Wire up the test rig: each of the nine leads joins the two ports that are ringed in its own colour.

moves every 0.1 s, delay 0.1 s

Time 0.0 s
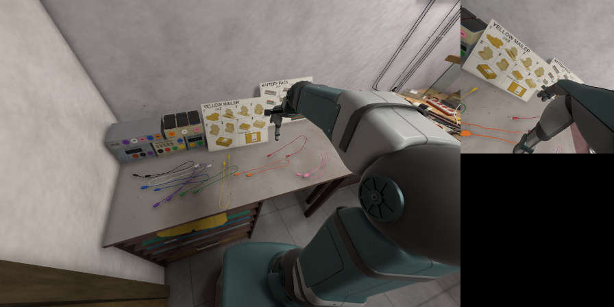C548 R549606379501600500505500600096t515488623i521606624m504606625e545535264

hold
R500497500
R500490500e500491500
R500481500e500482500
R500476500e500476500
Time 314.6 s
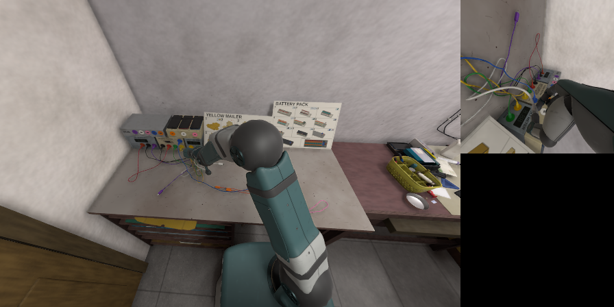C548 R452654393511560579401505510002t518534607i520557608m506545563e513554301

R458494525502496499500
R462498530501497499500
R467502535
R474507540500500500500
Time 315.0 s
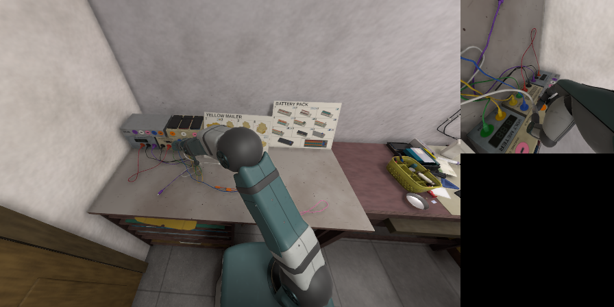C548 R436652405508559581400507505002t518534607i520557608m506545563e506563307

R482510542501502500500
R490510535
R497508526501502501500
R500504513
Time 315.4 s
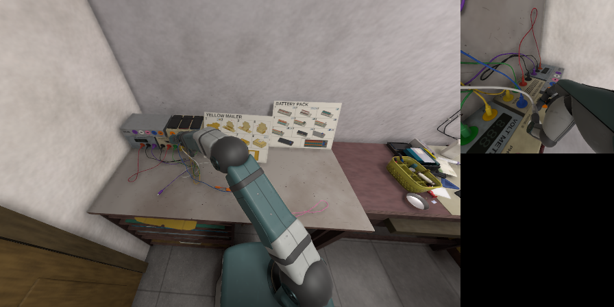C548 R430655420510558581401508507002t518534607i520557608m506545563e500577315

hold
hold
R500499500
Rt503518489i502483489m500500499
R500499503497502501500t504519489i503483489
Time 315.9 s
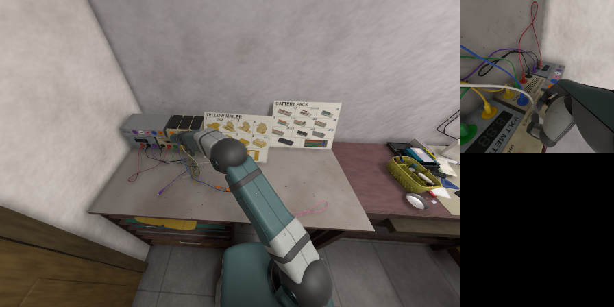C548 R430656422510558581401507508002t518534607i520557608m506545563e500580317

R500499505494503502500
R500499507495503502500t503519488
R500499507497502501500
R500499506498502501500
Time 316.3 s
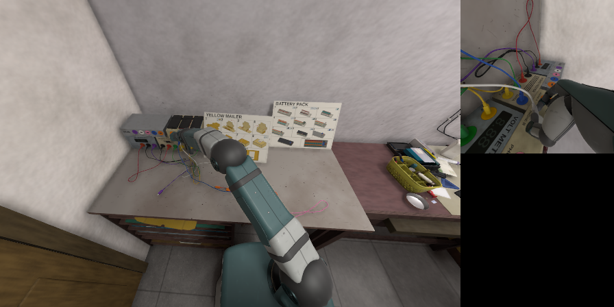C548 R430656424512562577401505511002t520534607i518557608m506545562e500582318

R500499505
R501500503
R501500502
R500499502
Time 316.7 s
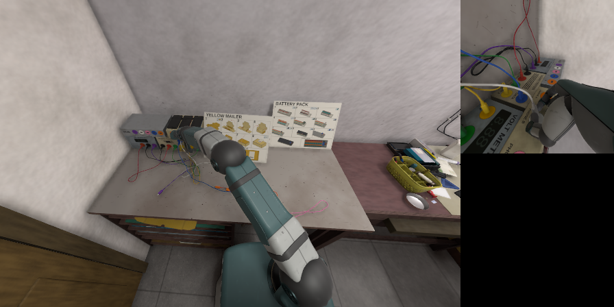C548 R430656426513564576401505513002t520534607i518557608m506545562e500584319

R500498502
R500497501
R500497501
R500498502
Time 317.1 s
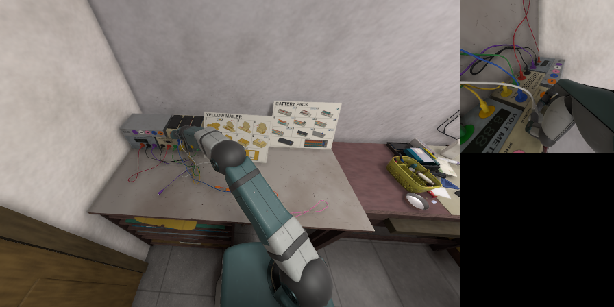C548 R430655427513564576401505513002t520534607i518557608m506545562e500584320

R501498503
R501499503
R500499503500500500500
R500500502
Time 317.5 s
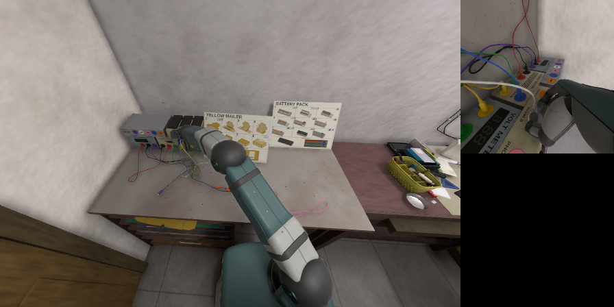C548 R430655427513564576401505513002t521534607i518557608m506545562e500584320

hold
hold
R502499502
R503499503
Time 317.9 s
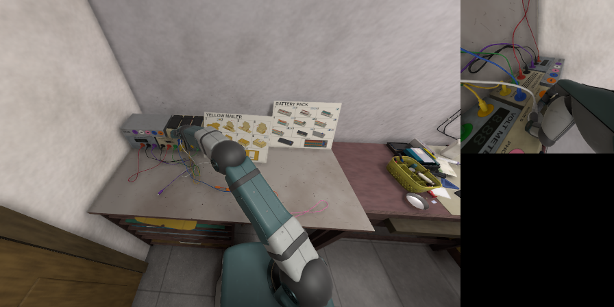C548 R430655427513564576401505513002t521534607i518557608m506545562e500584320

hold
hold
R503499503t499519488
R504499504500501500500
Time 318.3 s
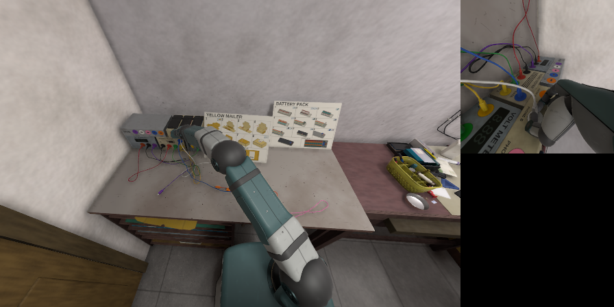C548 R430655428513564576401505513002t521534607i518557608m506545562e500584320

hold
R504499504
Rt499518489i504481487
hold
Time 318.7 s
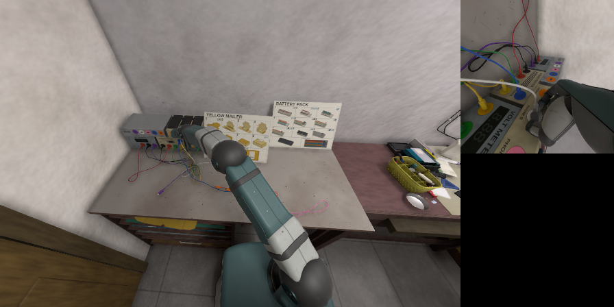C548 R430654428513564576401505513001t520535606i518558608m506545562e500584320

hold
R503500502
hold
hold
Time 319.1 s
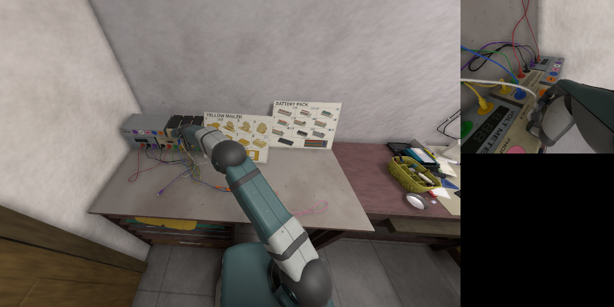C548 R431654428513564576401505513001t520535606i519558609m506545562e500584320

hold
hold
R504501503
R504502504
R505503505
